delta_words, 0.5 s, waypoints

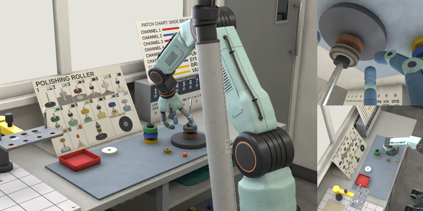R 67 561 1581, 22 91 36, -86 0 51, 58, tips 0 -80 146, 14 7 147, -13 8 146. Base. Camera 1457, 0 29 96, 100 0 0

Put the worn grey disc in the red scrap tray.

R right 27 down 18 away 40 open 1t500498500i500500500m500500500 B500500500
